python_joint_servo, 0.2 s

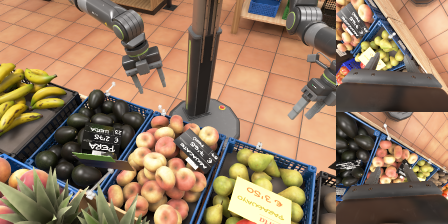R joints -12 74 119 77 -74 36, 367 -428 337, 16 19 -97, 18 96 22, 66. L joints 48 -11 60 17 -99 22, 617 -34 305, 0 -37 -93, 1 93 -37, 69. Torso joints 888. Camera 941 -562 880, -63 20 -75, 33 94 -2
right.servo_j([-0.214, 1.290, 2.085, 1.337, -1.287, 0.625])
right.gripper.move(0.066)
left.servo_j([0.846, -0.198, 1.045, 0.302, -1.721, 0.381])
left.gripper.move(0.069)
torso.move(0.888)

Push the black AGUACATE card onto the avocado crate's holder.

right.servo_j([-0.187, 1.158, 2.039, 1.275, -1.249, 0.656])
left.servo_j([0.805, -0.161, 1.027, 0.477, -1.622, 0.344])
left.gripper.move(0.058)
